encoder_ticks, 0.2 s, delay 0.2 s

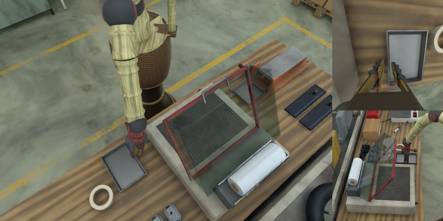R joints -13 39 32 80 -24 25 -10, 656 100 46, 12 -14 -98, 69 -70 19, 24. Torso joints 343. Camera 985 345 1084, -50 -11 -86, -15 99 -4
1898,2497,2412,2960,1779,2329,1934,24,343

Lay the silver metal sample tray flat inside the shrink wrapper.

1900,2499,2410,2959,1787,2326,1926,24,343
